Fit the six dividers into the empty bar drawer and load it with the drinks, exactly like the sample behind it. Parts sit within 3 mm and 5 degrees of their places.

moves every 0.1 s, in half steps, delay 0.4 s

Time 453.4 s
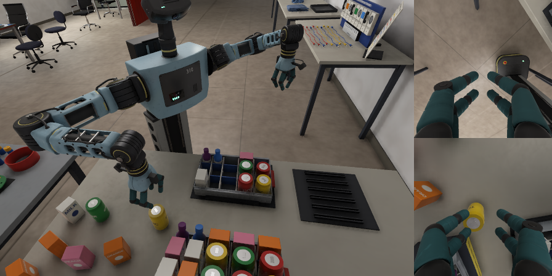C541 R442645345501600501533499594045t519469631i519531631m481530631r481470631e370590368 L579619474500600500418500443014t518515631i519485631m481484631r481515631e557594541

R369502408499470503500e488512518
R373504411497472502500e494508509
R383502419497474502500
R399502429497478502500
R423500447497484502500
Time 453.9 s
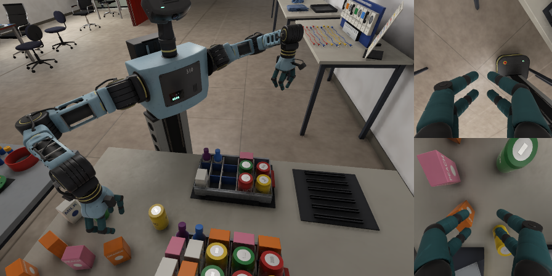C541 R415645325501600501512499599045t519469631i519531631m481530631r481470631e361596378 L578619474500600500418500443014t518515631i519485631m481484631r481515631e557594541

R448500464497488502500
R471498481
hold
hold
hold
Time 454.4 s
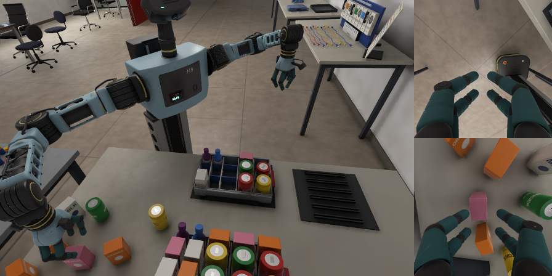C541 R394646310501600501495499600045t519469631i519531631m481530631r481470631e360596379 L578619474500600500418500443014t518515631i519485631m481484631r481515631e557594541

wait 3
R501498502
hold
hold
R504510502
R504524502
R504538502501498502500
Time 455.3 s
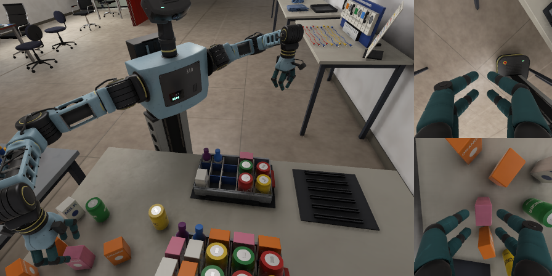C541 R392646308500600500493500600045t519469631i519531631m481530631r481470631e361596378 L578619474500600500418500443014t518515631i519485631m481484631r481515631e557594541

R501546502
R501542502
R499532503
R499518503
hold
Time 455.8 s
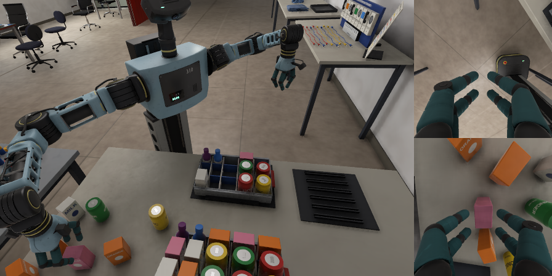C541 R393650308500600500493500600045t519469631i519531631m481530631r481470631e361595378 L578619474500600500418500443014t518515631i519485631m481484631r481515631e557594541

hold
hold
Rt500505500i500495500m500495500r500505500
hold
Rt500505500i500495500m500495500r500505500
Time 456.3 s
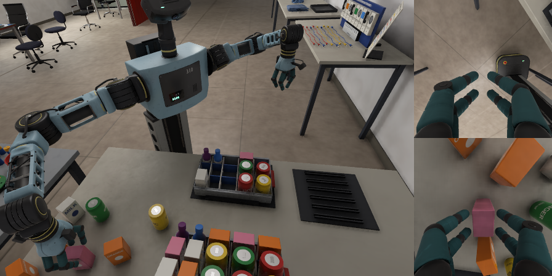C541 R393656308500600500492500600045t519469631i519531631m481530631r481470631e361595378 L578619474500600500418500443014t518515631i519485631m481484631r481515631e557594541

Rt500505500i500495500m500495500r500505500
Rt500505500i500495500m500499500r500505500
Rt500503499i500493498m500493498r500506498
Rt500512496i500479493m500479493r500519493
Rt500520492i500467486m500467486r500531486
R498494501t500522491i500465483m500465483r500534483
R499480503
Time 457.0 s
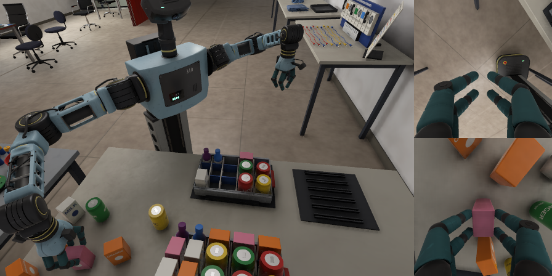C541 R393656308500600500492500600033t519476631i519525631m481525631r481476631e361595378 L578619474500600500418500443014t518515631i519485631m481484631r481515631e557594541

R501460502r500533484
R507428507500498500500
R514400515500494500500
R532382531500486500500
R553380549500478500500
R576400570502470499500e503498498
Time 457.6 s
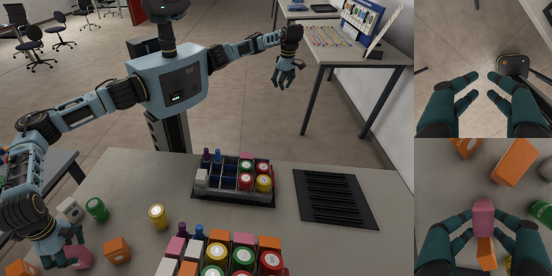C541 R393652308500600500492500600030t519477630i519524631m481524631r481477630e361595378 L578619474500600500418500443014t518515631i519485631m481484631r481515631e557594541

R593424585502462499500e507500493
R605454596502456499500e508498490
R614476602503452501500e510496489
R616490606503452501500
R617496608502452499500
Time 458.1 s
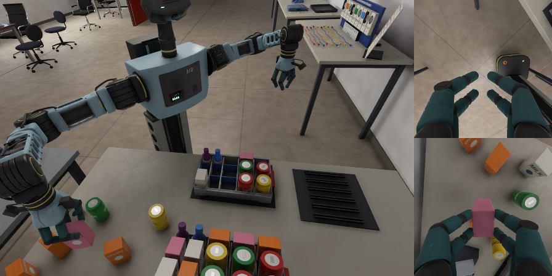C541 R402631316500600499479501598030t519477630i519524631m481524631r481477630e361594378 L578619474500600500418500443014t518515631i519485631m481484631r481515631e557594541

R617498608502452499500
R617500608502450499500
R616498606502450499500
R616500606503450498500
R616498606503452498500e578446444
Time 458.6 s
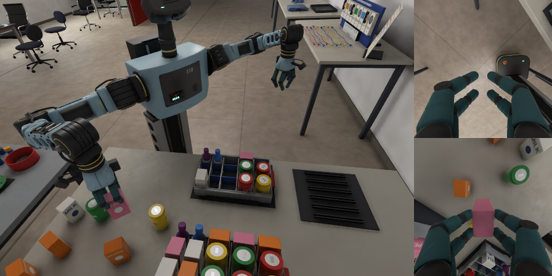C541 R426626337499600499449500586030t519477630i519524631m481524631r481477630e363593376 L578619474500600500418500443014t518515631i519485631m481484631r481515631e557594541

R616500609503452498500e593440445
R616498609502452499500e608436447
R616500609502452499500e624438453
R616500606502452499500e637444461
R613500605503452498500e642452472
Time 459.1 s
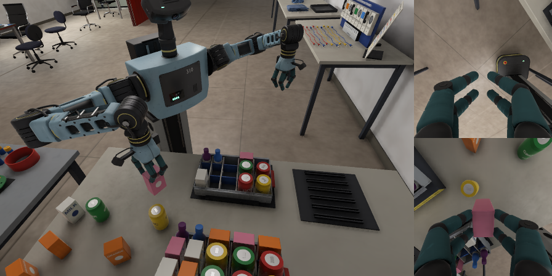C541 R450626358499600499422500563030t519477630i519524631m481524631r481477630e374585366 L579619474500600500418500443014t518515631i519485631m481484631r481515631e557594541

R604498597503456498500e636460486
R589498585503462498500e621470495
R566500565502472499500e591480501
R543500544501480497500e562490503
R522500524e530494502
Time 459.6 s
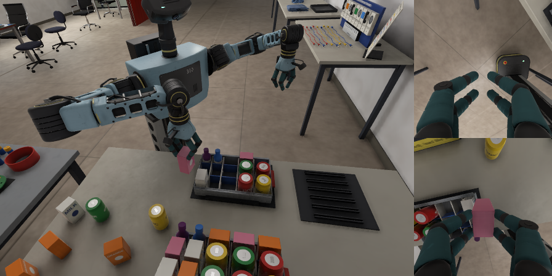C541 R475626379499600499406499533030t519477630i519524631m481524631r481477630e399573356 L579619474500600500418500443014t518515631i519485631m481484631r481515631e557594541

hold
R500498504
R497498502502500499500
hold
hold
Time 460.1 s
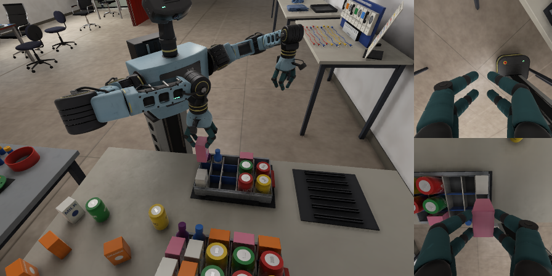C541 R486626390499600499401499517030t519477630i519524631m481524631r481477630e418568356 L579619474500600500418500443014t518515631i519485631m481484631r481515631e557594541

R499516498500498500500
R501536497
R501556497499498503500
R501566497
R499564498e510520493
R497556499
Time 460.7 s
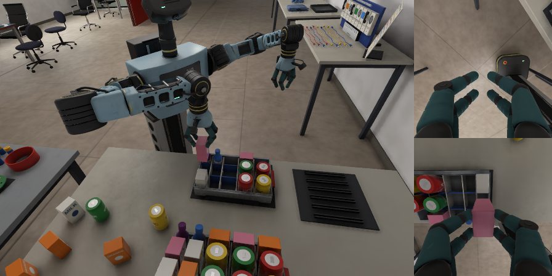C541 R487627390500600500401500516030t519477630i519524631m481524631r481477630e418568356 L579619474500600500418500443014t518515631i519485631m481484631r481515631e557594541

R496548500
R497546502
R496552500
R496556500
R496552500
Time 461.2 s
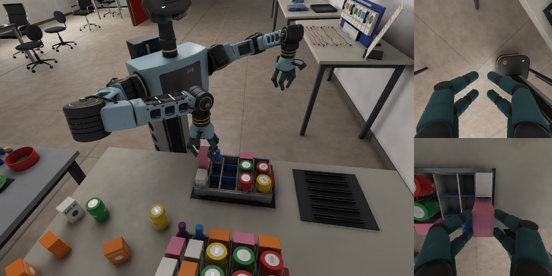C541 R487639389498600500401498515030t519477630i519524631m481524631r481477630e421573355 L579619474500600500418500443014t518515631i519485631m481484631r481515631e557594541

R496542500
R496526500
hold
hold
hold
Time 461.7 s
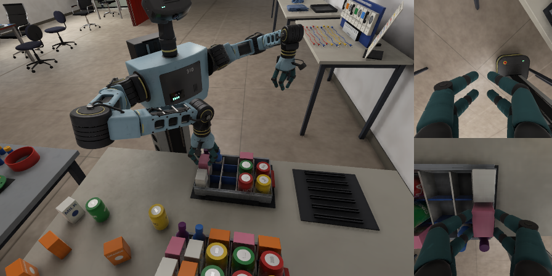C541 R487651390498600500401498515030t519477630i519524631m481524631r481477630e423578354 L579619474500600500418500443014t518515631i519485631m481484631r481515631e557594541

hold
hold
hold
R496498500
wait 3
R497500499t500516495i500473489m500473489r500526490
Rt500505499i500490498m500490498r500509498
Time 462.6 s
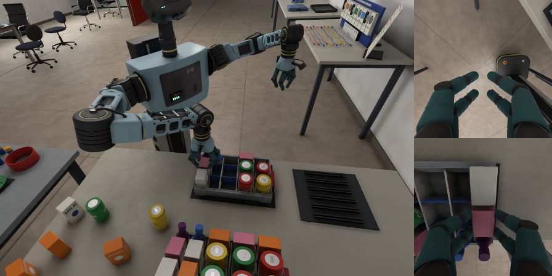C541 R487654390498600500401498515030t519477630i519524631m481524631r481477630e423579353 L579619474500600500418500443014t518515631i519485631m481484631r481515631e557594541

Rt500499500i500501500m500501500r500499500
Rt500497500i500503500m500503500r500497500
Rt500496500i500505500m500505500r500495500
Rt500495500i500505500m500505500r500494500
Rr500496500
Ri500502500m500502500
R498496501
R497482502t500499501
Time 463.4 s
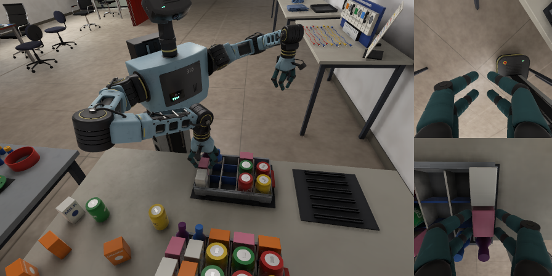C541 R486654389498600500401499515039t519473630i519528631m481528631r481473631e423579353 L579619474500600500418500443014t518515631i519485631m481484631r481515631e557594541

R494464499499502498500e487480501
R474446486499512498500e462472503
R449438469500522500500
R416454447500538500500
R389474431500550500500
R372492421500560500500
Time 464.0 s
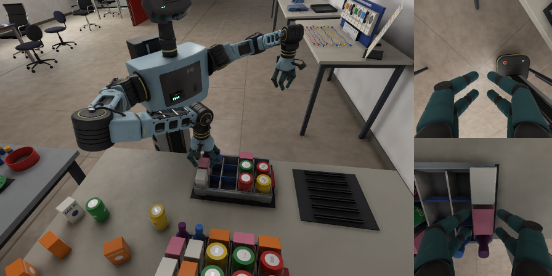C541 R486652390499600499401499516045t519469631i519531631m481531631r481470631e422578353 L579619474500600500418500443014t518515631i519485631m481484631r481515631e557594541

R366498418500564500500
R364500419499564503500
R364502419499564503500
R364502419499564503500
R363502417499564503500
